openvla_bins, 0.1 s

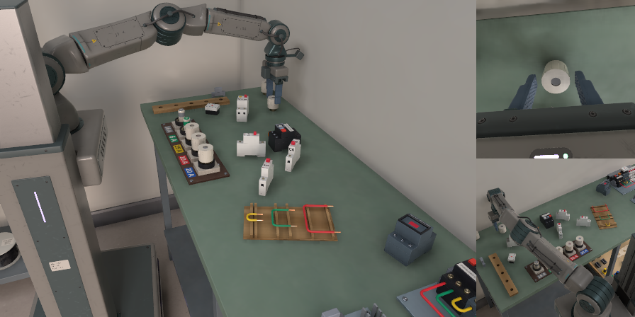R 125 -217 1372, 0 85 52, 36 49 -79, 55. Base. Camera 1378, 0 -85 -52

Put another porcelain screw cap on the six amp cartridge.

128 130 129 128 128 128 128 128 128 128
